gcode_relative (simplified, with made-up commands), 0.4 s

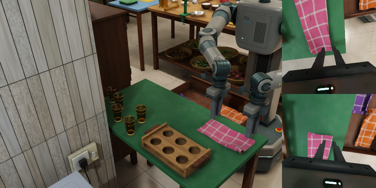R 711 174 800, 5 0 -100, -100 1 -5, 30. L 715 373 800, 5 0 -100, -100 1 -5, 34. Base. Camera 1695 837 1648, -53 -67 -52, -76 65 -7

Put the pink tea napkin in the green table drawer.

T1 G91 G1 X-5.6 Y-0.4 Z-18.1 A0.3 B0.0 C0.0 S30.3
T2 G91 G1 X-10.4 Y-0.7 Z-18.5 A0.2 B1.8 C0.4 S33.8
